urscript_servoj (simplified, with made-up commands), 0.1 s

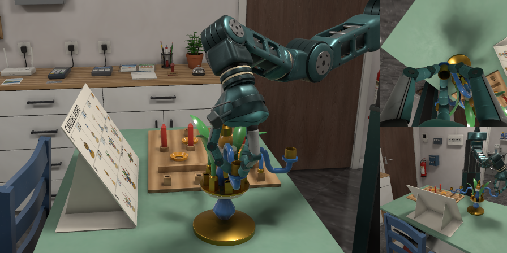R joints -4 71 42 38 -101 115, 674 106 232, -1 -4 -100, -14 -99 4, 19, tips 0 -17 151, 16 9 151, -15 9 152. Torso joints 716. Base. Camera 1169 686 571, -52 -79 -32, -83 56 -1
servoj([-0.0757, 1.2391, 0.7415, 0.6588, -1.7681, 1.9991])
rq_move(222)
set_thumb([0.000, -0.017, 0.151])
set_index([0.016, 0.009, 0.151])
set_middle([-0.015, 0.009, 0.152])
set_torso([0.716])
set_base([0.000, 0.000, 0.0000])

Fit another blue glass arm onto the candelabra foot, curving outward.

servoj([-0.0767, 1.2367, 0.7473, 0.6549, -1.7717, 2.0064])
rq_move(247)
set_thumb([0.000, 0.006, 0.137])
set_index([-0.014, -0.003, 0.132])
set_middle([0.018, -0.005, 0.129])
